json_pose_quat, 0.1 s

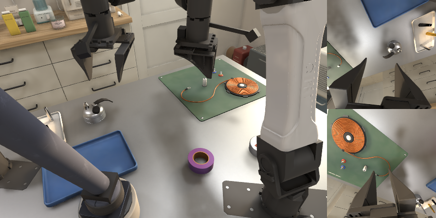R 371 -174 96, 0 4 -100, -99 15 1, 35. L 271 88 130, 5 2 -100, 1 100 2, 75. Camera -176 -145 401, 77 15 -62, 15 -99 -6
{"right": {"position": [0.371, -0.174, 0.096], "rotation": [0.011, -0.651, 0.759, 0.016], "gripper": 0.035}, "left": {"position": [0.271, 0.088, 0.130], "rotation": [0.025, 0.005, 1.000, 0.012], "gripper": 0.075}}

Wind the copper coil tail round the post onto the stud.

{"right": {"position": [0.380, -0.158, 0.090], "rotation": [0.013, -0.725, 0.689, 0.015], "gripper": 0.030}, "left": {"position": [0.272, 0.089, 0.130]}}
